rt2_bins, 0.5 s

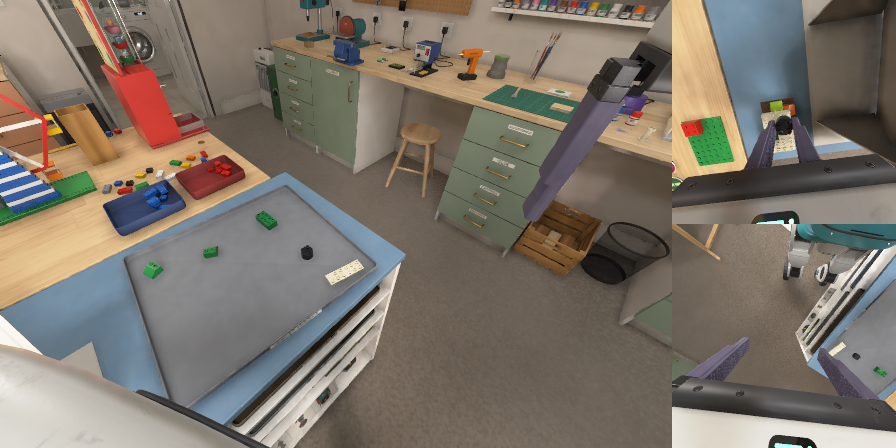R 410 -163 1188, 0 0 -100, 0 100 0, 128. L -38 775 941, 0 0 -100, -44 -90 0, 30. Base. Head 20 45. Camera 147 28 1368, 66 24 -71, 34 -94 0

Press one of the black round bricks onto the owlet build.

0 128 128 128 128 128 128 0 127 129 125 127 128 128 215 128 128 128 128 128
